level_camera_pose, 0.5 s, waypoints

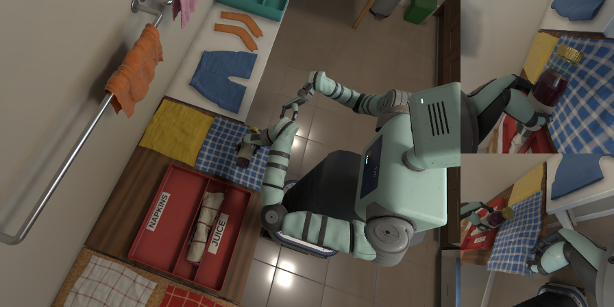R 325 937 529, -11 28 -95, -78 57 26, 15, tips 13 26 104, 18 53 105, 3 53 105. L 142 924 383, -10 95 -30, 95 0 -32, 44, tips 13 -13 105, 18 -68 105, 3 -69 105. Base. Camera 1024, 8 92 37, 100 -8 0
R581734382489528405422557526015t500500500i500500500m500500500 L535731346490595470595500468044t500500500i500500500m500500500 B500500500

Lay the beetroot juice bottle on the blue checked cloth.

R580735382489528405422557526015 L534731346490595471595500468029t502460485i499526494m501517496 B464492499
